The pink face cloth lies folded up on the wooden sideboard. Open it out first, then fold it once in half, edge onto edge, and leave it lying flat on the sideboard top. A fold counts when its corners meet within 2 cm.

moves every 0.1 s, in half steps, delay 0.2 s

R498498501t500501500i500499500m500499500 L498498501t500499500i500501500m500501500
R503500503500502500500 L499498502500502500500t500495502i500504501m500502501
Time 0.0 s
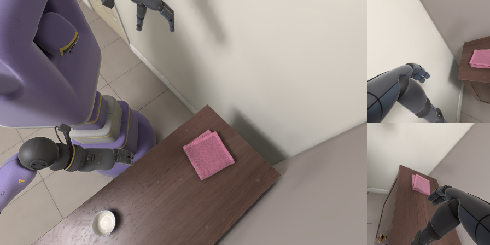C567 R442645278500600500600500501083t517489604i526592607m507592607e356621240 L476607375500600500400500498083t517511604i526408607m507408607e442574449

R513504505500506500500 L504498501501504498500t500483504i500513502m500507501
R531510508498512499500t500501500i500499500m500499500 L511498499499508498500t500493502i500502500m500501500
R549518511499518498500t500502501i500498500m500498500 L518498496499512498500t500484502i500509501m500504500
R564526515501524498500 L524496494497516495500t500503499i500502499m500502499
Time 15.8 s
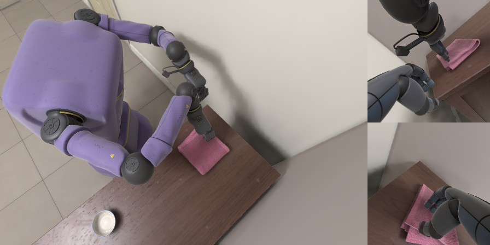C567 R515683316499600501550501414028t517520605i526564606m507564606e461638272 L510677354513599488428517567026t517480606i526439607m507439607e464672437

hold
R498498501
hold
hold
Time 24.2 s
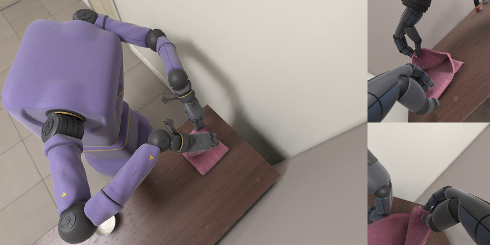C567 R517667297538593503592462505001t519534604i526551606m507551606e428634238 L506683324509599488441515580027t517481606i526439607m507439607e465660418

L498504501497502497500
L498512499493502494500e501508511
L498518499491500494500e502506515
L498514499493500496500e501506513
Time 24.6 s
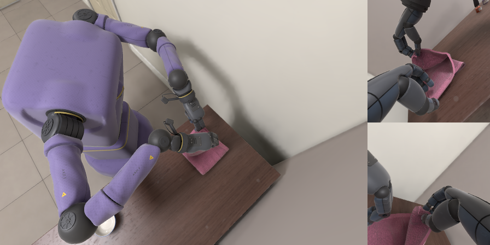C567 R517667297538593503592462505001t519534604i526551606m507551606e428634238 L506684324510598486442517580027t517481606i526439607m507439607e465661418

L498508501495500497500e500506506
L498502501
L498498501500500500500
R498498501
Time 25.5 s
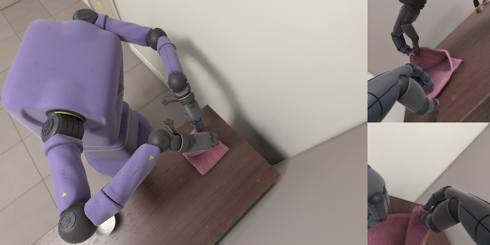C567 R517667297538593503592462505001t519534604i526551606m507551606e428634238 L506687324513597482443523579027t517481606i526439607m507439607e465662421

L504502501e501490498
L504504501e501492496
L504504499e502492494
L502504499e500492494
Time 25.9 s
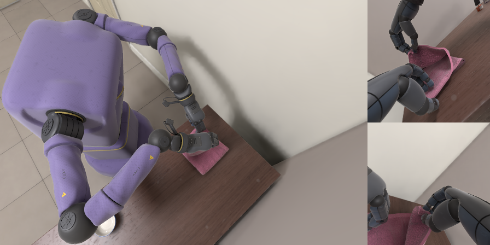C567 R517667297538593503592462505001t519534604i526551606m507551606e428634238 L507689323513597482443522579027t517481606i526439607m507439607e465660420

L502504499e500492494
L502504499e500492494
L504506499e500492494
L504504499e498492493
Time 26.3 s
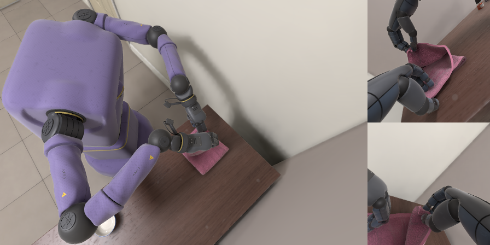C567 R517667297538593503592462505001t519534604i526551606m507551606e428634238 L509690323513597482443523579027t517481606i526439607m507439607e466657420

L495496503e499504498
hold
L497498503i500500499m500500499
hold
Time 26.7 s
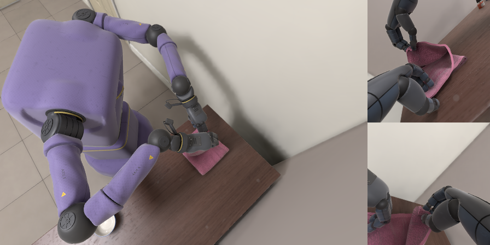C567 R517667297538593503592462505001t519534604i526551606m507551606e428634238 L509691322513597482443523579027t517481606i526439607m507439607e466656419

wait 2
L499498502t500499499
L500498500t500495499i500502500e500494494
L501498498t500495500i500504501m500504501e500492492
L501496496
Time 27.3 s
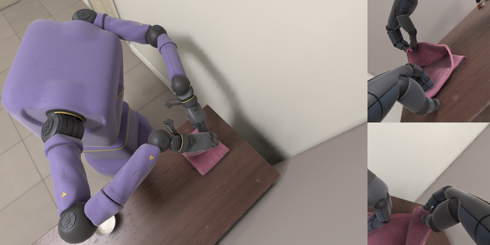C567 R517667297538593503592462505001t519534604i526551606m507551606e428634238 L509691322513597482443523579027t517481606i526439606m507439606e466656419

L501496496t500497500i500504500m500504500
L501496498t499497500i500505500m500505500
L501496498t499496500i500505500m500505500
L501496498
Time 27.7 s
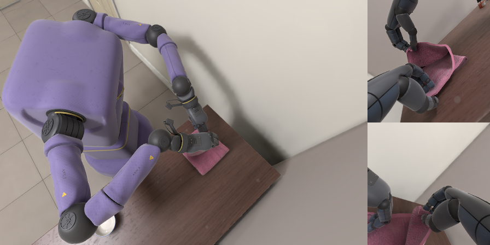C567 R517667297538593503592462505001t519534604i526551606m507551606e428634238 L510691321513597482443523579018t517476606i526443607m507443607e466655418

L501498498t500496500i500505500m500505500
L499498498t500496500i500505500m500505500
L498498499t500495500i500505500m500505500
Lt500495500i500505500m500505500
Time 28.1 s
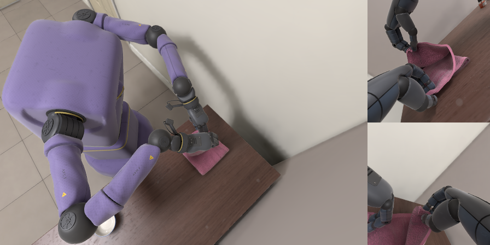C567 R517667297538593503592462505001t519534604i526551606m507551606e428634238 L511690320513597482443523579009t517473606i526448607m507448607e465655417

Lt500494500i500506500m500506500
Lt500493499i500506499m500506499
Lt500497499i500507499m500507499
Lt501493498i500504498m500504498
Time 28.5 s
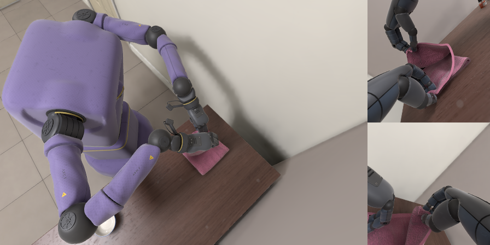C567 R517667297538593503592462505001t519534604i526551606m507551606e428634238 L511690320513597482443523579004t516471607i526452608m507452608e465655416

Lt501488497i500507497m500505498
Lt502482495i500510495m500506497
L498494501t502481494i500511495m500507497
L499486502
L502474499
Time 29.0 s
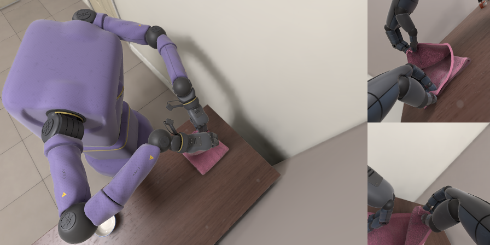C567 R517667297538593503592462505001t519534604i526551606m507551606e428634238 L511690320513597482443523579001t516470607i526453608m507453608e465655416

L503460497
L501456496e499468489
L501462496e496466491
L501474498e496478491
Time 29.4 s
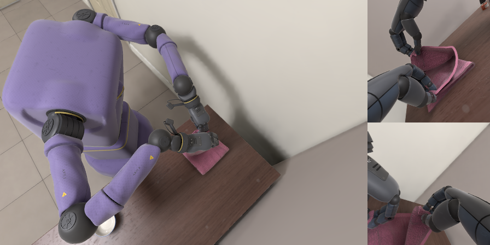C567 R517667297538593503592462505001t519534604i526551606m507551606e428634238 L512686319513597482443522579000t516469607i526453608m507453608e465653415

Le497492495
hold
hold
hold
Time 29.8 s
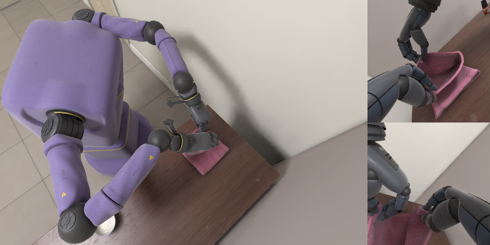C567 R517667297538593503592462505001t519534604i526551606m507551606e428634238 L512680318513597482443523579000t516469607i526453608m507453608e465647414

hold
L497496503
R503488497500502500500 L499486504498498499500
R508476492501504498500 L498472506496496499500
R517460484502506499500 L500452508492492498500
R525446476502510499500 L500434508490486497500
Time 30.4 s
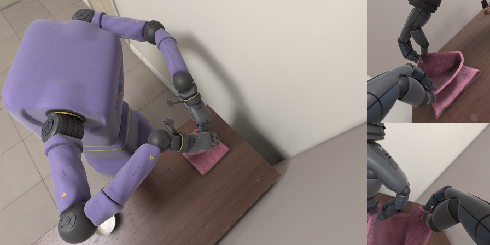C567 R518667297538593503593462505001t519534604i526551606m507551606e428634238 L512680319513597481442523579000t516469607i526453608m507453608e465647414

R533430467503512497500 L502418509488484497500e497452510
R539422463505514497500 L501408511486482496500e495438511
R541418463505514495500 L503404513486480496500e493444511
R542420467505514495500 L505404514486480496500e492458506
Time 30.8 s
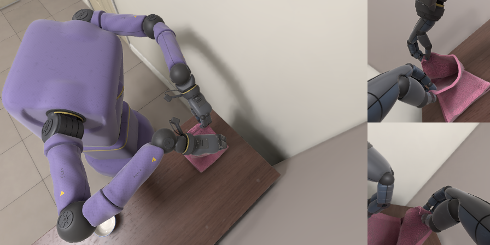C567 R523656291539592502592461498001t519534604i526551606m507551606e428631239 L513667320517596476436529571000t516469607i526453608m507453608e465640417

R545420477507516496500 L508404517485480496500e487448509
R547420485507516496500 L511402520485480496500i500511494e484442504
R549422494508516494500 L515404521485480496500e483450502
R554426500510516494500 L517408521485482496500
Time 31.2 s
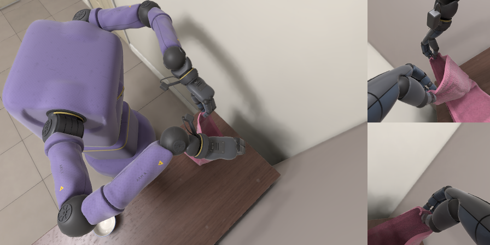C567 R533639284541591502590459485001t518534604i526551606m507551606e432625244 L515647322524592469428538558000t515469606i526453608m507453608e463627420

R556430506510516492500 L521410524485482496500
R557442513508516492500 L524422527486480498500
R558454521506516491500 L531442531488480499500
R560470530505518489500e551482575 L536460536490482497500
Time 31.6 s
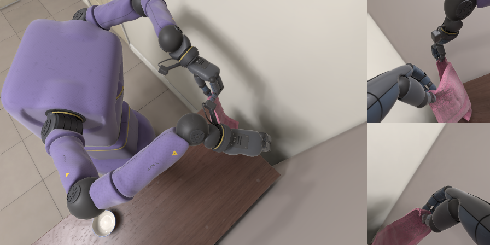C567 R545624283545589504586458472001t518534604i526551606m507551606e441618254 L519627326531587463422546542000t515469606i526453608m507453608e460618421

R558490538503516488500 L541484540492484498500
R551500540503514490500 L540500537494486500500e505506503
R538504530502510492500 L530504527496490501500
R521502522500508494500 L518502519498494499500
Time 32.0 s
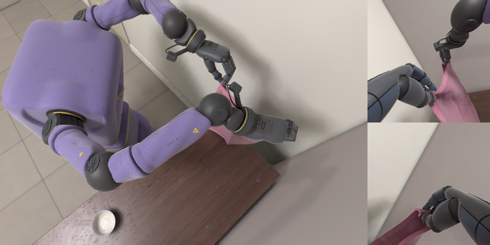C567 R558618289551586502579454460001t517534604i526551606m507551606e450614268 L528618333537584461417549528000t515469606i526453608m507453608e459616421

R508502510
hold
hold
hold
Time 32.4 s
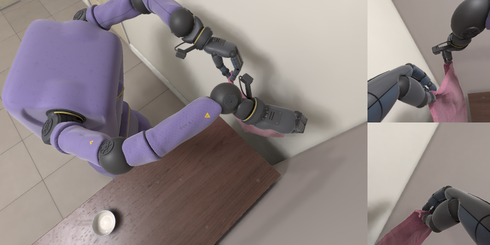C567 R565620294554584499575451455000t517534604i526551606m507551606e455615276 L533619337538584461416549522000t515469606i526453608m507453608e459617422

hold
L497498503
hold
hold
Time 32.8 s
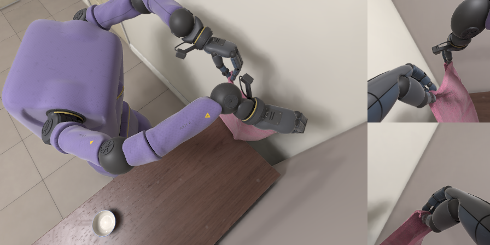C567 R565620294554584499575451455000t517534604i526551606m507551606e455615276 L533619337538584461416549523000t515469606i526453608m507453608e459617422

R497496503
hold
hold
hold
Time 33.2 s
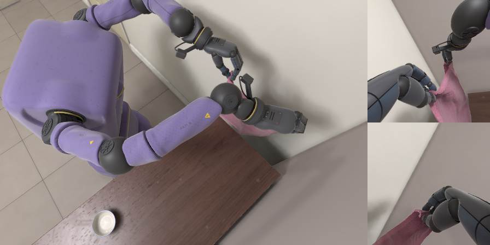C567 R565619294554584499575451455000t517534604i526551606m507551606e455615276 L533619337538584461416549523000t515469606i526453608m507453608e459617423

hold
hold
hold
hold
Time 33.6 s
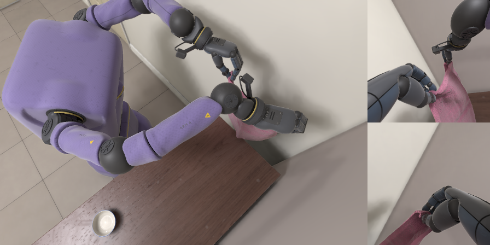C567 R565619294554584499575451455000t517534604i526551606m507551606e455615276 L533619337538584461416549523000t515469606i526453608m507453608e459617423

hold
hold
hold
hold
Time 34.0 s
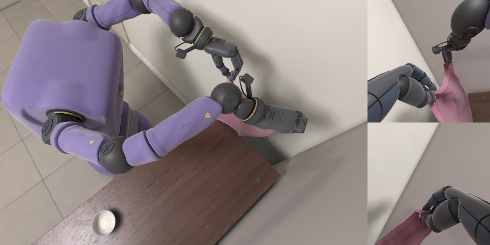C567 R565619294554584499575451455000t517534604i526551606m507551606e455615276 L533619337538584461416549523000t515469606i526453608m507453608e459617423

hold
hold
hold
hold
